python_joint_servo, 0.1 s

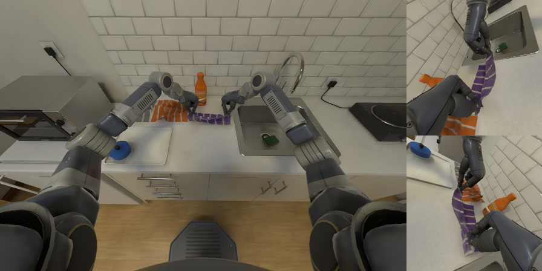R joints 26 67 -55 61 69 -73 -30, 639 -125 1062, 0 0 -100, 62 78 0, 0, tips 14 40 125, 25 49 125, 5 50 125, -10 43 56, -22 42 51. L joints 21 73 -67 59 76 -65 -21, 641 57 1062, 0 0 -100, -62 79 0, 0, tips 15 -40 125, 16 -53 126, 6 -45 63, -10 -43 56, -22 -42 51. Torso joints 685. Base. Head 0 52. Camera 111 0 1539, 62 0 -79, 0 -100 0
right.servo_j([0.453, 1.166, -0.954, 1.066, 1.205, -1.278, -0.517])
right.gripper.move(0.000)
right.move_thumb(0.014, 0.040, 0.125)
right.move_index(0.025, 0.049, 0.125)
right.move_middle(0.005, 0.050, 0.125)
right.move_ring(-0.010, 0.043, 0.056)
right.move_little(-0.022, 0.042, 0.051)
left.servo_j([0.363, 1.272, -1.163, 1.033, 1.321, -1.136, -0.371])
left.gripper.move(0.000)
left.move_thumb(0.015, -0.040, 0.125)
left.move_index(0.016, -0.053, 0.126)
left.move_middle(0.006, -0.045, 0.063)
left.move_ring(-0.010, -0.043, 0.056)
left.move_little(-0.022, -0.042, 0.051)
torso.move(0.685)
base.move(0.000, 0.000, 0.000)
head.move(-0.001, 0.900)

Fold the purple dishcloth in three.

right.servo_j([0.453, 1.167, -0.953, 1.066, 1.206, -1.279, -0.516])
right.move_thumb(0.018, 0.072, 0.110)
right.move_index(0.019, 0.034, 0.119)
right.move_middle(0.004, 0.037, 0.117)
right.move_ring(-0.011, 0.042, 0.056)
right.move_little(-0.021, 0.041, 0.052)
left.servo_j([0.364, 1.275, -1.161, 1.032, 1.323, -1.140, -0.372])
left.move_thumb(0.018, -0.071, 0.110)
left.move_index(0.023, -0.022, 0.110)
left.move_little(-0.021, -0.041, 0.051)
